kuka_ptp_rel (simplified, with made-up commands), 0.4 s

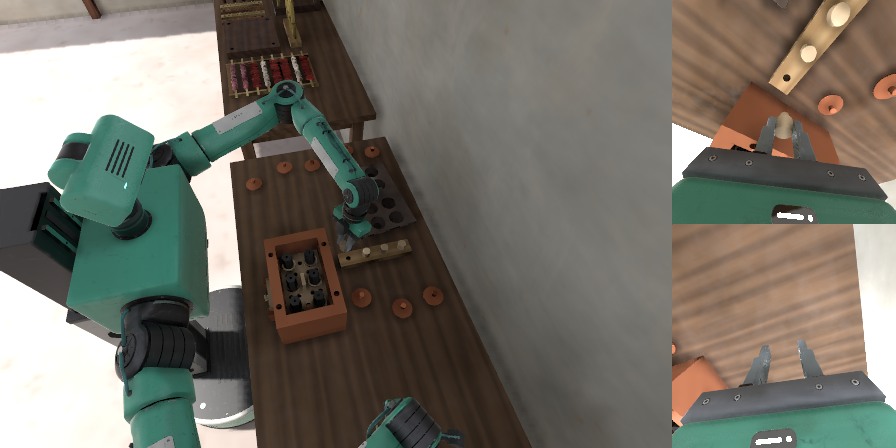R joints 125 78 -122 106 -83 90 -143, 504 -490 926, 0 1 -100, -18 -98 -1, 40. L joints 99 23 -100 97 111 -80 98, 526 16 888, -22 -12 -97, 45 -89 1, 24. Torso joints 525. Base. Camera 373 -503 1788, 13 55 -83, 97 -24 0

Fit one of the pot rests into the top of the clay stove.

L: PTP_REL {A1 3.75, A2 -4.35, A3 4.58, A4 5.29, A5 3.91, A6 -2.63, A7 3.51}
L: GRIP(12.9)
